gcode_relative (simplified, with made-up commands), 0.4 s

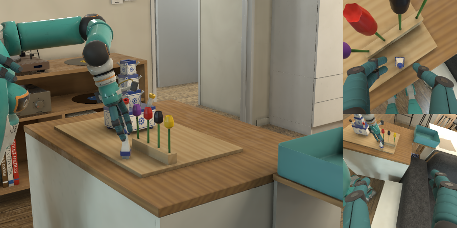R 155 -405 334, 69 30 -66, 56 -79 22, 126, tips 0 -75 146, 12 74 147, -12 74 147. L 449 -54 90, 28 -8 -96, -24 -97 1, 54, tips 0 36 145, 12 -35 147, -12 -35 147. Base. Camera 292 -1537 537, 19 95 -26, 98 -20 -2

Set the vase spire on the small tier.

T2 G91 G1 X0.1 Y0.2 Z-5.0 A0.0 B0.0 C0.0 S52.1
T2 M100 (thumb) 0.0 -1.8 -0.1
T2 M100 (index) 0.0 2.1 0.0
T2 M100 (middle) 0.0 2.1 0.0
